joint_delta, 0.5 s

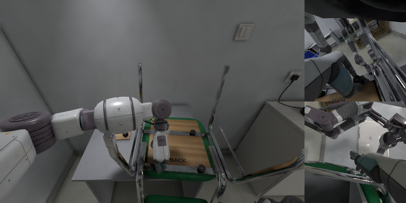R joints 10 22 23 97 111 -100 -153, 441 -319 696, 62 69 -37, -61 72 33, 0, tips 83 118 98, 33 101 130, 7 105 137. L joints 99 25 -87 100 109 -93 -98, 531 -27 836, -1 0 -100, 99 14 -1, 13, tips 27 -34 153, 23 -81 154, 9 -56 79. Torso joints 430. Base. Head 0 35. Camera 227 0 1399, 81 0 -58, 0 -100 0

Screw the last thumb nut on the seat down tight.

Rt501500500i500500500m500500500 L501498499499500497496510t495507500i499493500m500501508 B500500500
